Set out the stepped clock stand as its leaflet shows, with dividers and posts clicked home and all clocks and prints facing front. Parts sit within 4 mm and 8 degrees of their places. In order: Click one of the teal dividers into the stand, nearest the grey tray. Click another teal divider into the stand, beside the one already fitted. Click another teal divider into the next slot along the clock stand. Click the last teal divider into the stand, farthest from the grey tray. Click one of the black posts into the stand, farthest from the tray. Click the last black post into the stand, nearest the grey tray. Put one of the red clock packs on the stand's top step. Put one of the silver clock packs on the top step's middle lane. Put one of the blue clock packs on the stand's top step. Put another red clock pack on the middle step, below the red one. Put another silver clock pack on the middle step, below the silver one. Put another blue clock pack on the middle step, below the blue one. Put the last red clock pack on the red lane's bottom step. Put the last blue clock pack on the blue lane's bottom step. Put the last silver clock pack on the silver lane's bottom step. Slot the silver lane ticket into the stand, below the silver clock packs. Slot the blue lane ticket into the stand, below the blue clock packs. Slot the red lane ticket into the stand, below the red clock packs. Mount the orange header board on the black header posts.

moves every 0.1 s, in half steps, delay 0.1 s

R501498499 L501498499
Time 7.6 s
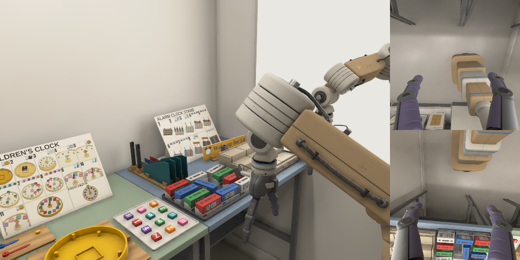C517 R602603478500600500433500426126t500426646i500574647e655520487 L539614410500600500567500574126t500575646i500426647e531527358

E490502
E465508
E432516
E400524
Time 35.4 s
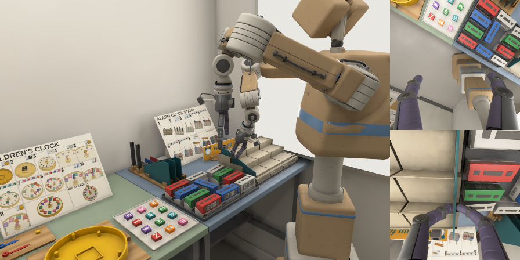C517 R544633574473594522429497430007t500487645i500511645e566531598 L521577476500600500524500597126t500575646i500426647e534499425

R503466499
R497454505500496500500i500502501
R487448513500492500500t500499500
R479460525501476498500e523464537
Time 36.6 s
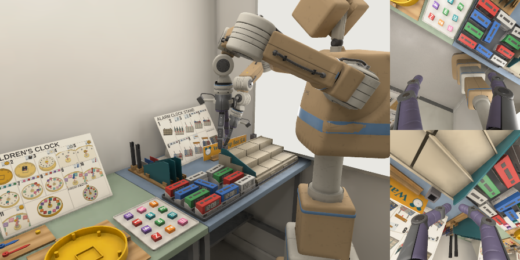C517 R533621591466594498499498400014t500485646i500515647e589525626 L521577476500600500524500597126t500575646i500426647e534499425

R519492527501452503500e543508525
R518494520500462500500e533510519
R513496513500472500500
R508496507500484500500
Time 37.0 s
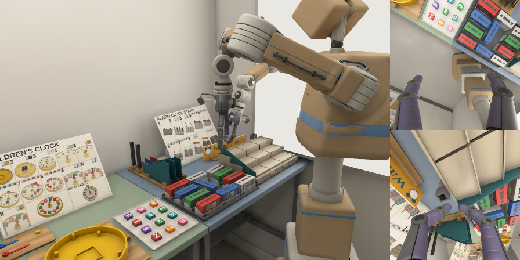C517 R536620598468594486534498406014t500485646i500515647e599527633 L521577476500600499524500597126t500575646i500426647e534499425

hold
hold
hold
hold
hold
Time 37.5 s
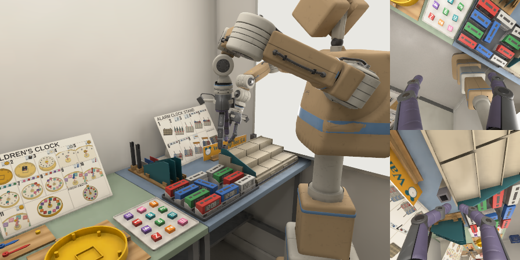C517 R537620599469594484541498409014t500485646i500515647e601527633 L521577476500600500524500597126t500575646i500426647e533499425

hold
R500496496
hold
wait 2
B500500503
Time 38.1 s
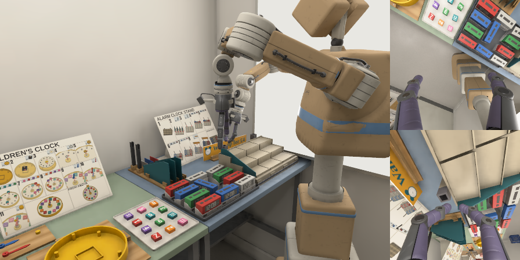C517 R537620598469594484541498409014t500485646i500515647e601527633 L521577476500600500524500597126t500575646i500426647e533499425

B501500513
B501499529
B502498545
B503498557
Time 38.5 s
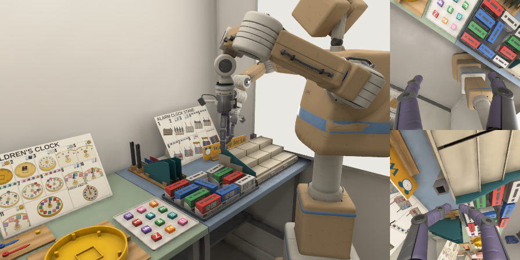C517 R531620594470594482546498411014t500485646i500515647e595527632 L522577471500600499517500598126t500575646i500426647e537499422

B503498564
B502499565
B502499561
R504496498501500501500 B503498552
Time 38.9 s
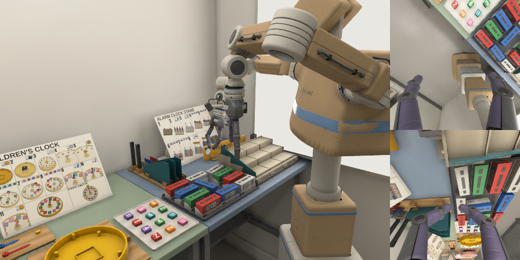C517 R513620575474594477562498422014t500485646i500515647e569527626 L528577453500600500498500600126t500575646i500426647e551499408

B502499538
B501500521
B501498511
B504493517
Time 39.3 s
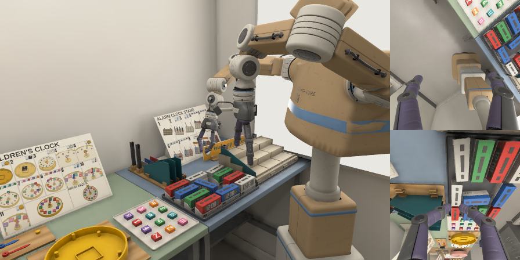C517 R505620565476594475570498428014t500485646i500515647e553527620 L532577445500600500488500599126t500575646i500426647e562499402

B508487533
B511481547
B514477558
B516475565
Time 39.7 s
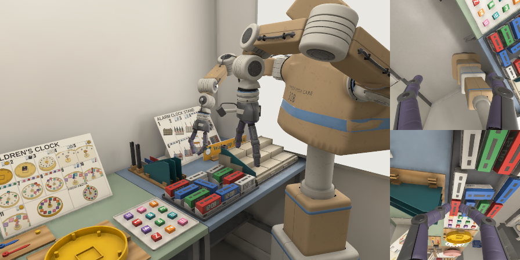C517 R494620558479594472577498436014t500485646i500515647e539527618 L534577441500600500478500598126t500575646i500426647e567499402

B516475566
B514478559
B512481550
B508486535
